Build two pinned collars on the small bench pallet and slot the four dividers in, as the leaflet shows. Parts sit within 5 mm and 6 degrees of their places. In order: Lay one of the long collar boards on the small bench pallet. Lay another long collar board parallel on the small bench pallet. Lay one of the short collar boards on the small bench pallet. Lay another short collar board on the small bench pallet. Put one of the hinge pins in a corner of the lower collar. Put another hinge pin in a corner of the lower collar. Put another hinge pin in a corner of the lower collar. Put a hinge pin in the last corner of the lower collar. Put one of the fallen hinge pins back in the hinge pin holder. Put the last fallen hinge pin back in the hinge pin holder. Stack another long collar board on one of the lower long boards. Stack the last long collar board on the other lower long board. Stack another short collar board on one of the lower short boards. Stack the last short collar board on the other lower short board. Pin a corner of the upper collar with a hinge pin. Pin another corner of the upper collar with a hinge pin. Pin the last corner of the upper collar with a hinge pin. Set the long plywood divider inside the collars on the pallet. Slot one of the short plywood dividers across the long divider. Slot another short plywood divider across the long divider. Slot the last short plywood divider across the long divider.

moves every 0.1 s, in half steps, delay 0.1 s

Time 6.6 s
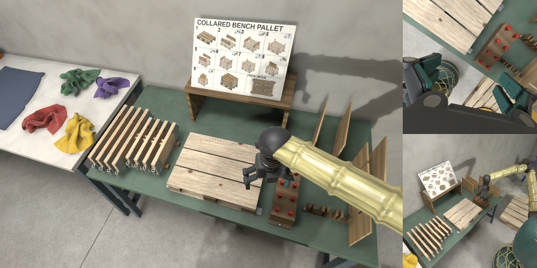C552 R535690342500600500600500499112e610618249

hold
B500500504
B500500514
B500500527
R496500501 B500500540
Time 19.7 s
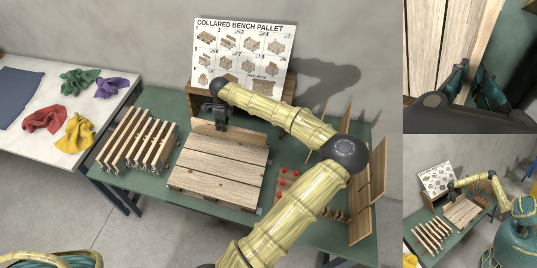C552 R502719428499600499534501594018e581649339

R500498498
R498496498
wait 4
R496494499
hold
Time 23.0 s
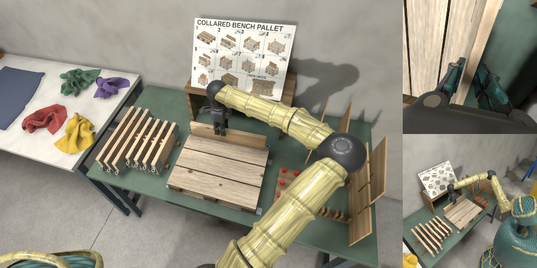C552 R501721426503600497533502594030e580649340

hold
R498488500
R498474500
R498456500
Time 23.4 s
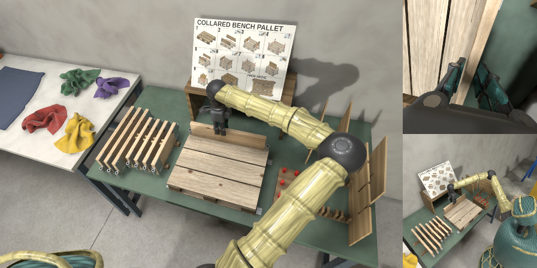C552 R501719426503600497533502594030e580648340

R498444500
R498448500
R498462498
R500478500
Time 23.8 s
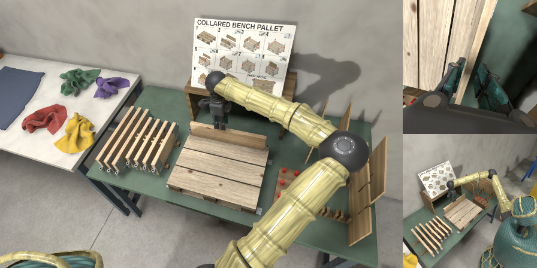C552 R500708426503600497533502594030e579644338

R500488500
hold
R498498500
hold
hold
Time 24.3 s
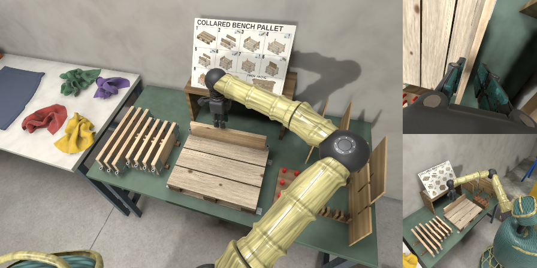C552 R500707426503600497533502594030e579643338

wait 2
B500500495
B500500482
R502498498 B500500464
R505498497 B500500449
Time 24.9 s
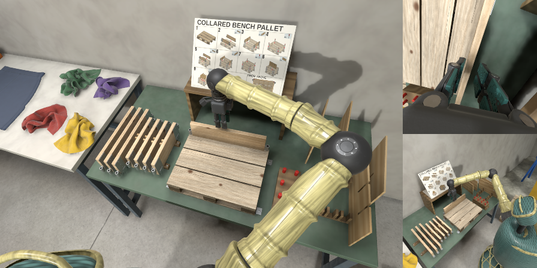C552 R511707422503600497538502592030e585643331

R503498497 B500500440
R501498496 B500500438
B500500444
B500500455
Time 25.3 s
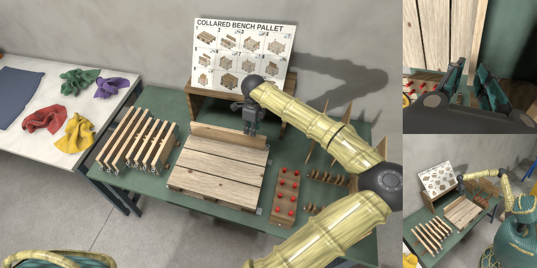C552 R541707408502600496552502585030e601644302

R496500501 B500500472
R495500503
R493500505
hold
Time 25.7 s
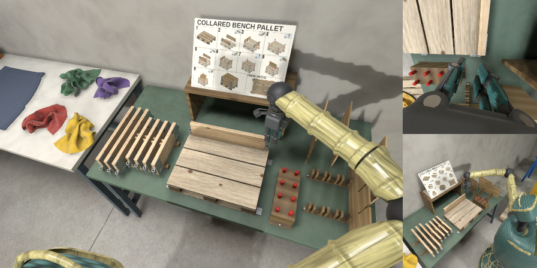C552 R552707401501600496558502582030e604643295

hold
hold
R487498501500496500504
R474498504500492500500
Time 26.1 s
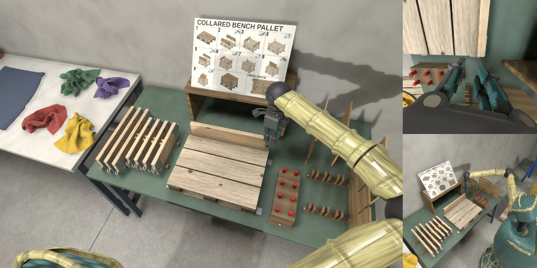C552 R552707401502600496558502582030e603643295

R451498509500486500500
R431498515500480500500
R409496521500472502500e464478549
R395496519500466502500e459480556
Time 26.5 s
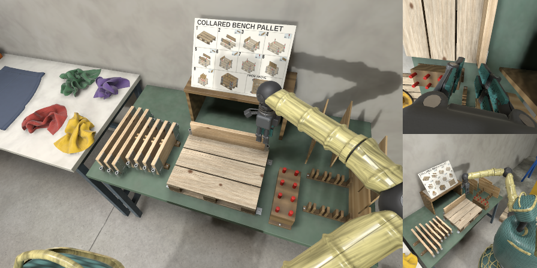C552 R540707404502600496547502588034e597638303

R391498521502464502500e454478559
R390496523502466502500e450476560
R390496523502466502500e445478561
R390498523502466502500e443482561
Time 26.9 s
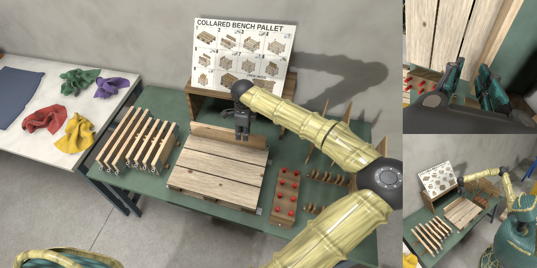C552 R517706408502600497523503597034e586633316

R390496523500466502500e439484560
R390496523500466502500e437486560
R390498523502466502500e435490559
R392496523502464502500e436492557
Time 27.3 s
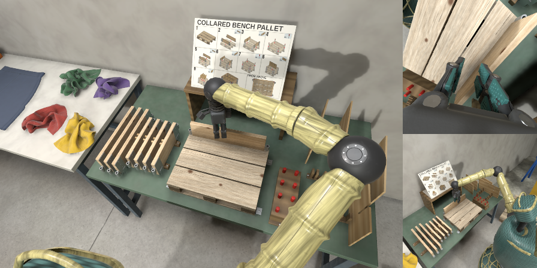C552 R493706413502600497497503600034e572630330

R392496523502464502500e432496556
R392496523502466502500e428498556
R390498523500466502500e426500555
R390496523502466502500e425502553
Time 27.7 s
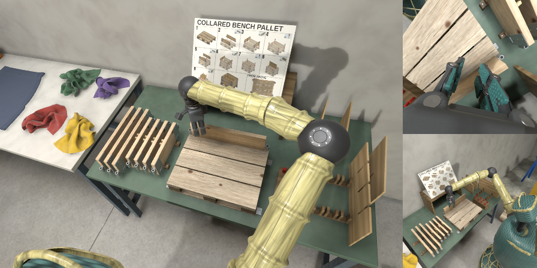C552 R470705418502600498471502596034e556629342

R390498523502466502500e421504550
R390498523502466502500e418506547
R390498523502464502500e416510547
R392498523502466502500e417512543
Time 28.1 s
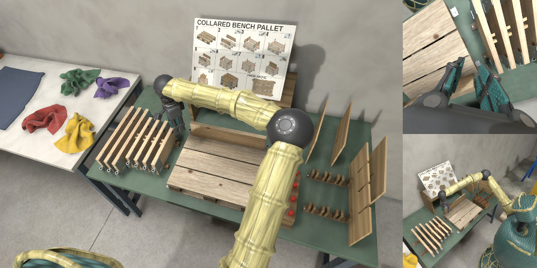C552 R446705422501600498447502585034e538631352

R392498523502466502500e413514542
R390496523502466502500e409516539
R390498523502466500500e406518536
R392498523502466500500e405520532
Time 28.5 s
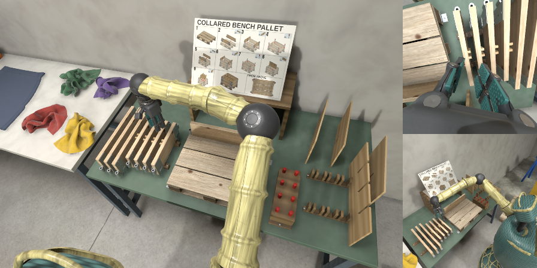C552 R423704427501600499427501569034e518634361

R392498523502464502500e404522528
R390496523502466502500e401524523
R393498521502468500500e395524519
R392498523502470500500e392526515
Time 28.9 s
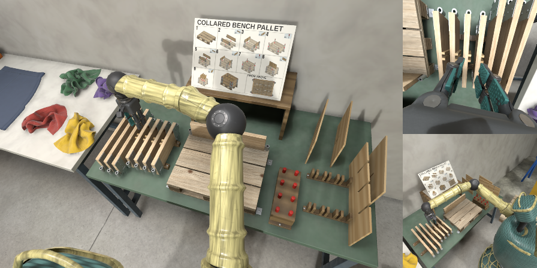C552 R400704432500600499412501548034e496639366

R390498523502478500500e387528510
R394498523502486500500e387528501
R403498521e392526496
R420498517e405524493
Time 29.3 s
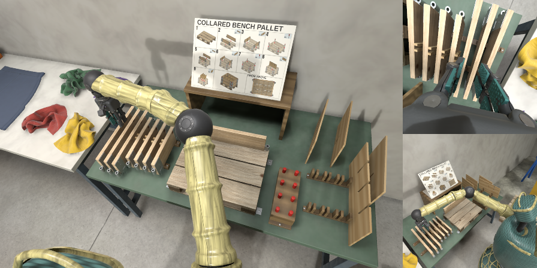C552 R374703437501600499406501534034e471646367

R442496514e428520492
R461498510
R480500506
R491500502
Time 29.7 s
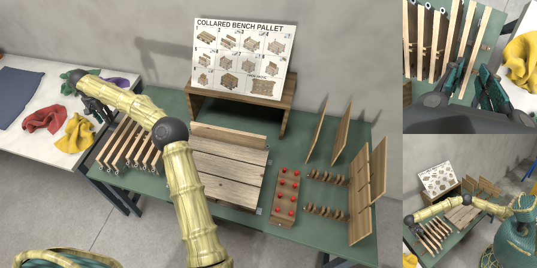C552 R365703439501600499406501534034e459649365

R498498502
hold
hold
hold
hold
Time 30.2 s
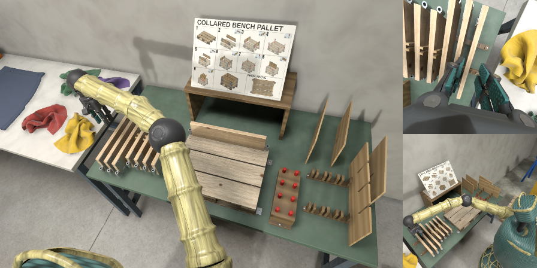C552 R364703439500600500406500535034e458649365

hold
R504500501
R506500501
hold
R500500500
R496500499
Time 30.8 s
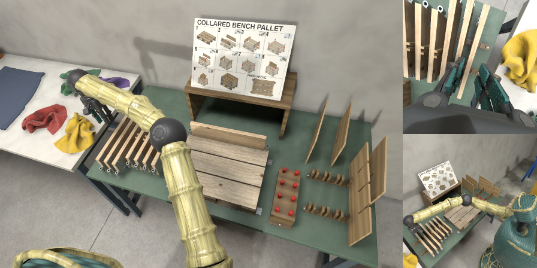C552 R365703439500600500406500535034e459649365

R498500500500500500497
R500510498500500500497
R498524498
R497548497
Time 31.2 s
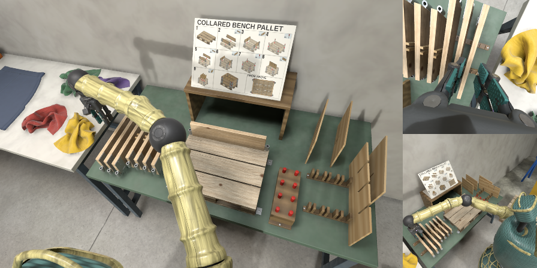C552 R365706439500600500406500535031e459650365

R495572495502498500500
R495584495e511536515
R495582495e509540514
R495574495
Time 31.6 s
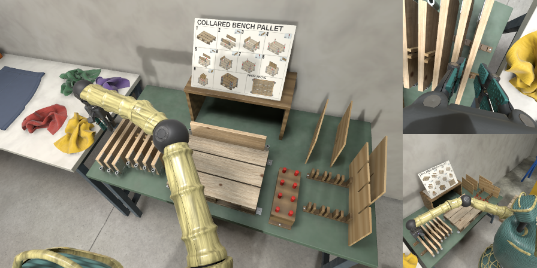C552 R364720438500600500406500534031e461657368

R497562495
R498550498
R500540500
R500528500
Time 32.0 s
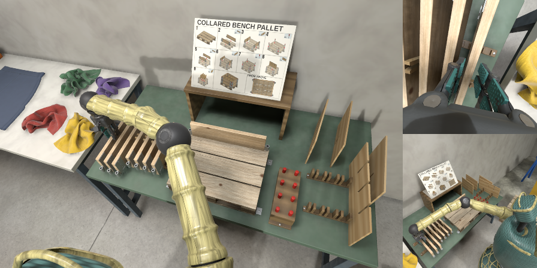C552 R363733438500600501406500534031e461661369

R500514500
R500504498
hold
R500500500500500500469
